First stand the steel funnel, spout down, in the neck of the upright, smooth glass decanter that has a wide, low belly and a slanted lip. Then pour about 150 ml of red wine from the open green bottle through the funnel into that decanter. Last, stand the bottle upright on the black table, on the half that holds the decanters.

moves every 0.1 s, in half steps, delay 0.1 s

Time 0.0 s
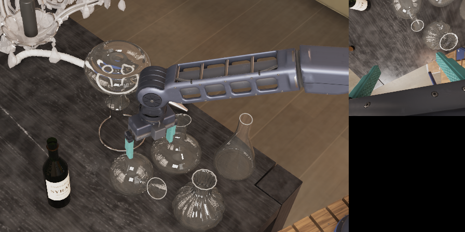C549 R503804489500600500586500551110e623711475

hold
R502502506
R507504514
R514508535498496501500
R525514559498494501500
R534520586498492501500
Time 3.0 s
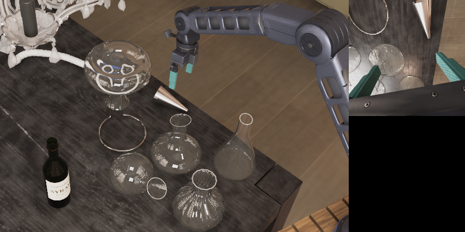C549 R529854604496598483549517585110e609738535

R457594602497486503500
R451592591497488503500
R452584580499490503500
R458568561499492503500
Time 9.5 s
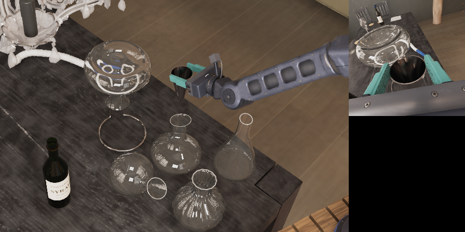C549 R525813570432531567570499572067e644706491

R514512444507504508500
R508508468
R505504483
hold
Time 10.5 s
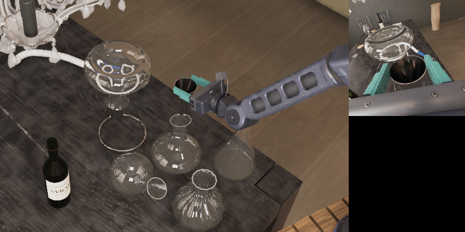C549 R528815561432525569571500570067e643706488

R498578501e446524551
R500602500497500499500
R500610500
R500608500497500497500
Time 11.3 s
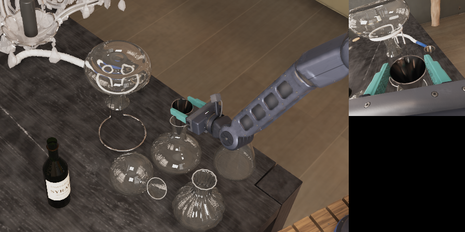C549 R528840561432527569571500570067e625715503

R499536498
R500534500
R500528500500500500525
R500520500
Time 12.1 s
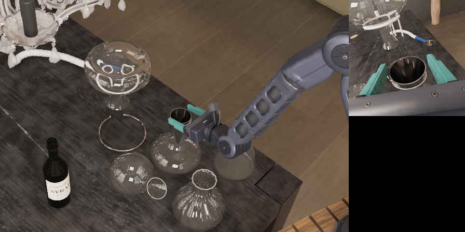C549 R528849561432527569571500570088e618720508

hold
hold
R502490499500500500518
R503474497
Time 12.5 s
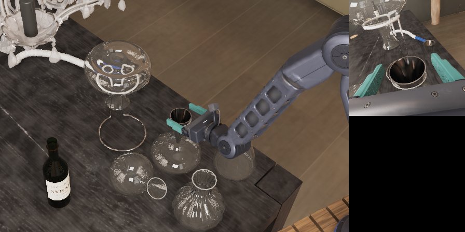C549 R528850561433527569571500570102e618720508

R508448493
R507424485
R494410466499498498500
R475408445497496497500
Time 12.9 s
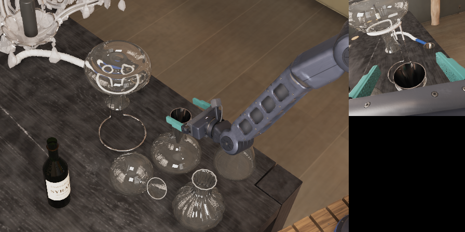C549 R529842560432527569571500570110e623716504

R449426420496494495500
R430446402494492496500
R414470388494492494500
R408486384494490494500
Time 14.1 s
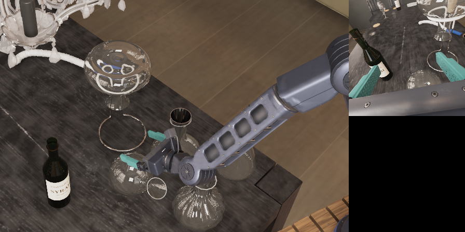C549 R492836513428536560564500577110e614716487

R399570412497496497500
R399576419
R401582422497496499500
R402586431497496499500
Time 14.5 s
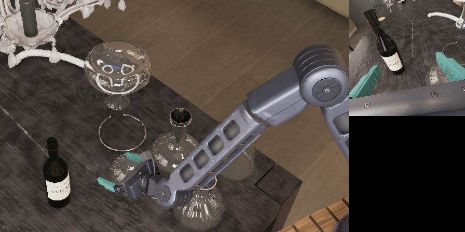C549 R477847500428538558562500578110e598726487

R403592453
R403598477
R413596507
R425586522
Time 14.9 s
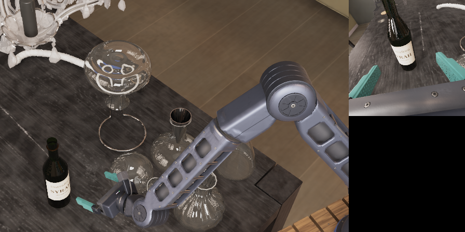C549 R462861493427539557561500579110e581739486

R446566527
R464546523
R480526515
hold
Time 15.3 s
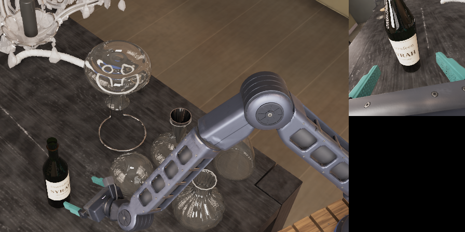C549 R453871496427539556561500579110e571750487

hold
hold
hold
R494500506
R483500512503500503500
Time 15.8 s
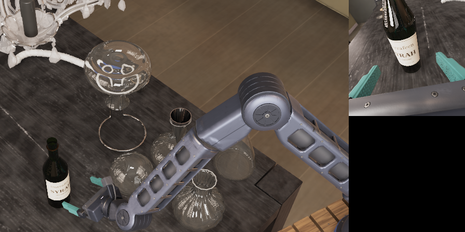C549 R452872497427539556561500579110e570752488

R465502527507500508500e481528513
R450504539511500513500
R434506553514500516500
R425506558515500520500
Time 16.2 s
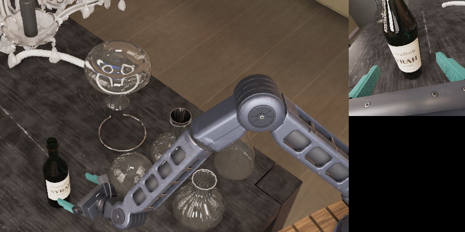C549 R447872501426534558561500579110e568755489

R426504556515500518500
R437504550512498515500
R447504542
R456504537
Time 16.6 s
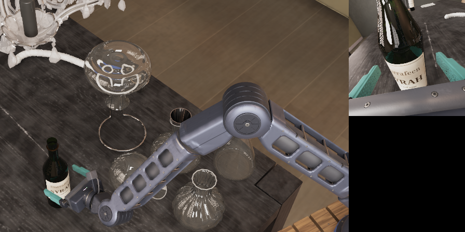C549 R436873509423523560561500579110e561764491

R462504530501500504500
R468502524501500502500
R480502515
hold
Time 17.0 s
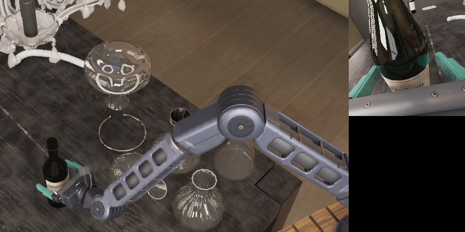C549 R430874514422521559561500579110e559768493

hold
R498498501500500500460
R500498500500500500460
R500498500500500500460
hold
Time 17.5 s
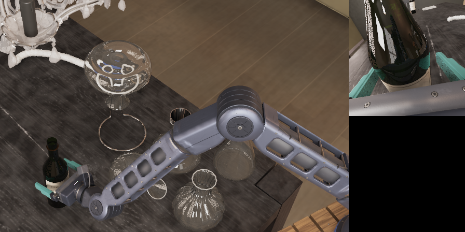C549 R429874514422521559561500579110e558769493

R500500500500500500460
R500500500500500500460
R500500500500500500490
R500500500500500500490
R500500500500500500490
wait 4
R500490500
R500476500
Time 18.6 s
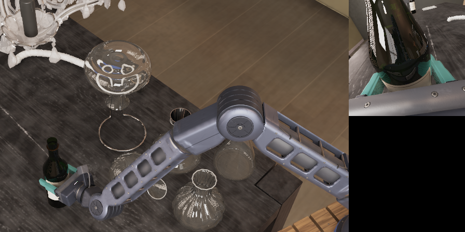C549 R429874514422521559561500579074e558769493

R500446500
R500414500
R504386501499502503500
R511370502494504506500e554422502
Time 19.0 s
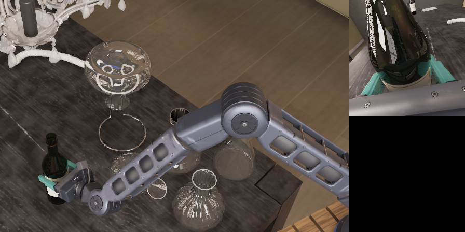C549 R429867514422521559561500579074e561766493

R528372507486508514500
R545386514478512521500
R559408517471516527500
R568426519468518528500
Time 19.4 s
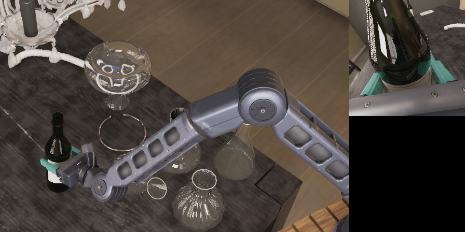C549 R433848516424521561564511576074e569754494

R574440525466520529500
R577450526466520529500
R583462530466522531500
R585472530464522532500
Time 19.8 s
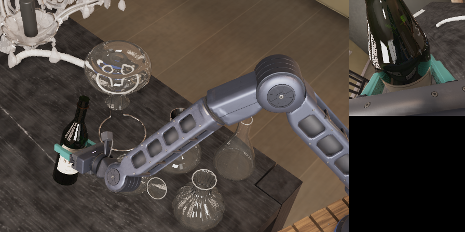C549 R445840519427521565568534565074e579744497

R589484537464522532500
R592494538464520530500
R593506542464520530500
R594514543464520532500
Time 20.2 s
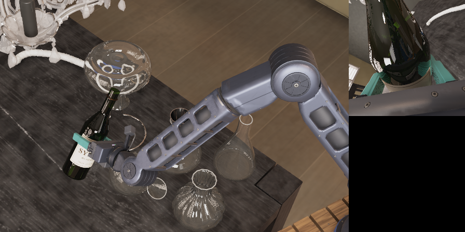C549 R458837525431523568567556549074e587738500

R591520542464520532500
R587520542464522532500
R582520539464522530500
R576518537464522530500e536488536
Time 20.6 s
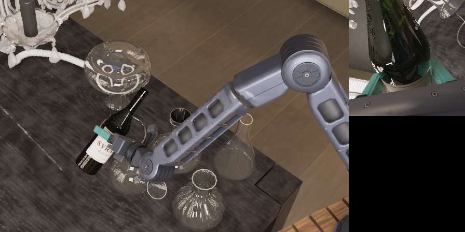C549 R472841532434525571560574530074e593734505

R572518536464520530500
R564516533464520532500
R557514529468518528500
R547512524471516525500
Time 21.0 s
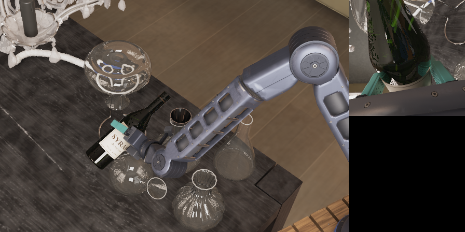C549 R483844537438529573550587508074e599732510

R536508519477512519500
R524504513484508514500
R515500507
hold
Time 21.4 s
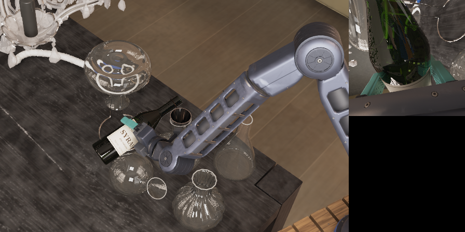C549 R488846540440532573541591494074e602731514

R502496499497502503500
hold
hold
hold
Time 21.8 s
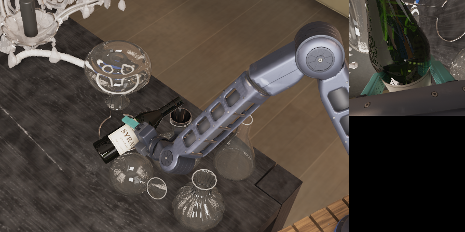C549 R489846541440532573540591492074e602731514

R497500497496500508500
R494502496493500511500
R492506494493500515500
R492508494491500516500
R491508493489500517500
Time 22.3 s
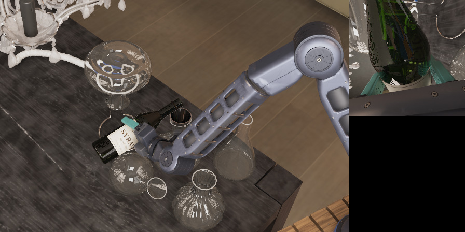C549 R488846540439532572536593490074e602731515

R491506493489500517500
R492500494490500519500
R492496494491500518500
R494492496491500516500
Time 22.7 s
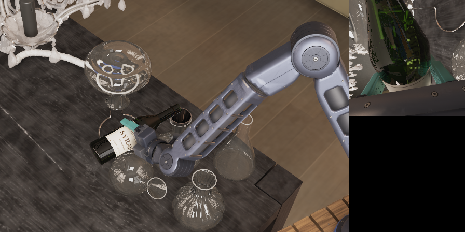C549 R486848539436531571528595485074e601733517

R494488496490500514500
R496486495492498513500
R497484497492500513500
R499484498494500513500
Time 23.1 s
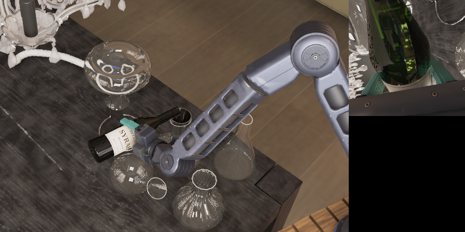C549 R485847538433529569520596480074e601733519

R499482498494500513500
R499484498493500511500
R499484498495500510500
R499486498494500508500
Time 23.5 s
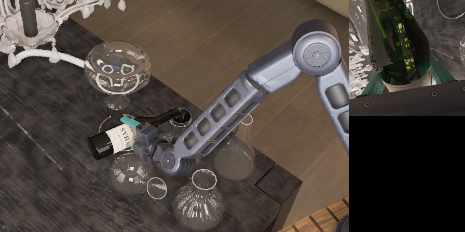C549 R485845538432527568515596477074e602733519

R499488498
R499490498498500505500
R499492498
R499492498
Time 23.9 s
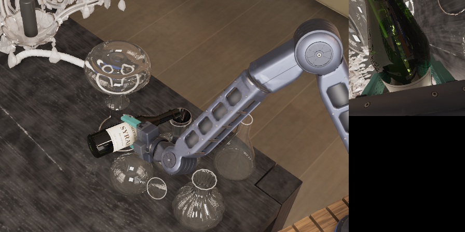C549 R485844538431526568512596475074e603733520

R499492498499500503500
hold
hold
R500494500499500503500
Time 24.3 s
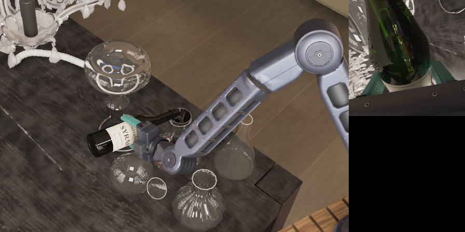C549 R485843538431526567511596474074e603733520

hold
R500494500499500503500
hold
R499494498499500503500
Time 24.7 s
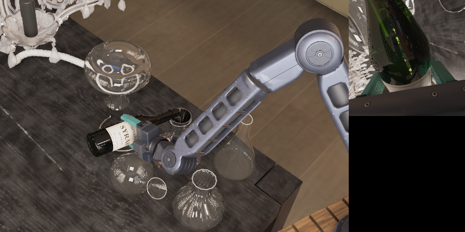C549 R484843538431526567510596474074e604732520

hold
hold
hold
R502496499499500503500
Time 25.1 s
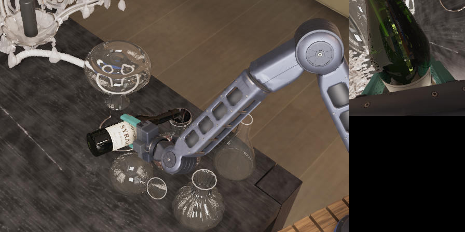C549 R484843538431526567509596473074e604732520

R502494499
hold
hold
hold
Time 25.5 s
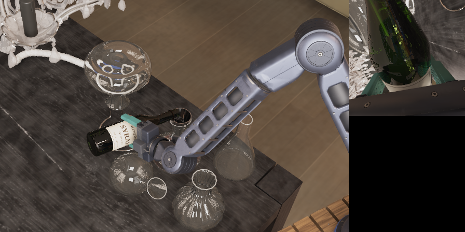C549 R484842538430525567509596473074e604732520

hold
R500494500499500503500
hold
hold
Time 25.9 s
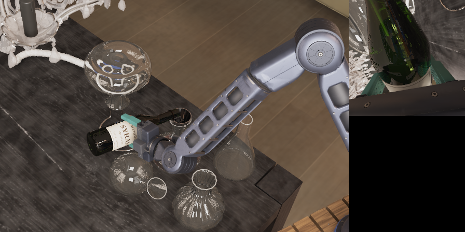C549 R484842538430525567509596473074e604732520

hold
hold
R499494498
R499494498499500503500
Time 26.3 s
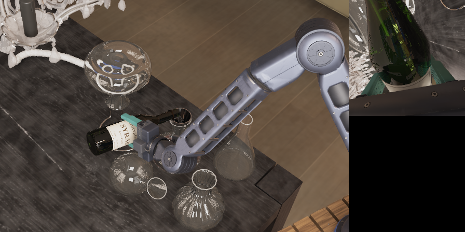C549 R484842538430525567508596472074e604732520

hold
hold
R502496499
hold
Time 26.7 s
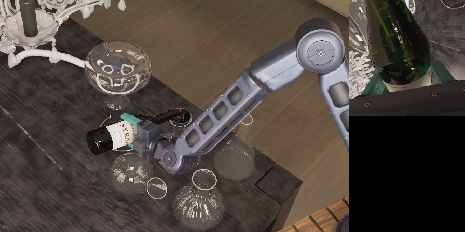C549 R484842538430525567507596472074e604732520

R502494499
hold
R500494500499500503500
hold
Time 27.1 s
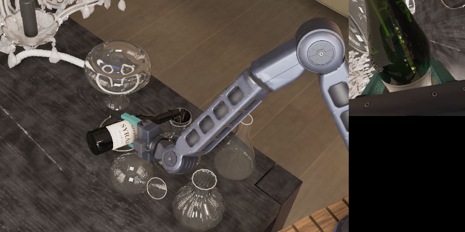C549 R484842538430525567507596472074e604732520

hold
hold
R501496497
R501494497
